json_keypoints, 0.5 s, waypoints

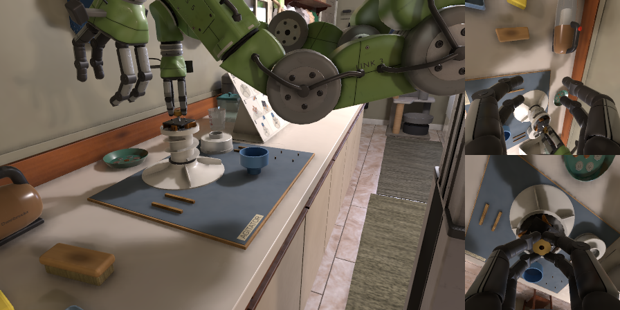R 587 -20 1114, 0 0 -100, 56 -83 0, 1, tips 19 -9 145, 18 7 145, -18 9 145, -18 -11 145. L 490 288 1232, 47 0 -88, 88 0 47, 62, tips 19 39 146, 18 -39 146, -18 -39 146, -18 39 147. Base. Camera 50 659 1299, 44 -82 -36, -89 -46 -3
{"right": {"points": [587.9, -20.0, 1233.7, 581.6, -11.7, 1113.7, 593.1, -28.9, 1113.6], "thumb": [18.7, -9.3, 145.5], "index": [18.4, 7.4, 145.0], "middle": [-18.4, 8.9, 144.7], "ring": [-18.4, -10.6, 145.3]}, "left": {"points": [434.2, 288.2, 1337.7, 526.7, 288.3, 1250.9, 454.3, 288.2, 1212.4], "thumb": [18.7, 39.0, 146.2], "index": [18.4, -39.1, 146.3], "middle": [-18.4, -39.4, 146.4], "ring": [-18.4, 39.4, 146.6]}, "base": [0.0, 0.0, 0.000]}

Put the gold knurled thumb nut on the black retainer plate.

{"right": {"points": [588.1, -20.2, 1222.6, 582.1, -12.2, 1102.6, 593.3, -28.8, 1102.6], "thumb": [18.7, -8.3, 144.5], "index": [18.4, 5.8, 144.5], "middle": [-18.4, 7.4, 144.2], "ring": [-18.4, -8.2, 144.4]}, "left": {"points": [434.1, 288.3, 1337.7, 526.6, 288.4, 1250.9, 454.2, 288.3, 1212.5], "thumb": [18.7, 38.8, 146.2], "index": [18.4, -39.8, 146.8], "ring": [-18.4, 39.5, 146.6]}, "base": [0.1, 0.0, 0.000]}
